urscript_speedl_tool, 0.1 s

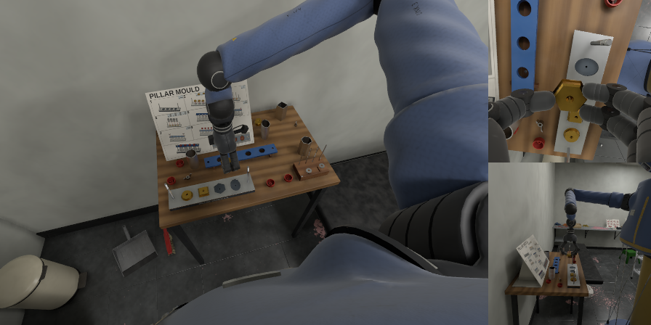R -67 640 474, 0 100 1, 35 1 -94, 30, tips 0 -29 159, 15 24 160, -15 23 160. Head -22 53. Camera 783, 0 81 59, 100 0 0

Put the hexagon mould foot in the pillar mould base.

speedl(in_tool([-0.116, 0.078, 0.179, 0.00, -0.02, 0.25]), a=5)
rq_move(229)
set_thumb([0.000, 0.000, 0.000])
set_index([0.000, 0.000, 0.000])
set_middle([0.000, 0.000, 0.000])
set_head([0.00, 0.00])
